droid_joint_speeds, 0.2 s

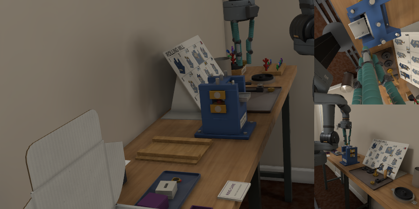R joints 40 -76 -2 116 -22 79 -97, 383 46 233, 0 0 -100, 94 35 0, 26. Torso joints 744. Base. Camera 82 1393 511, 41 -87 -28, -91 -39 -12

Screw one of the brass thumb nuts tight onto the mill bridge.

[-0.56, -0.03, 0.20, -0.57, -0.22, 0.50, -0.25, 0.87, 0.000, 0.000, 0.000, 0.00]
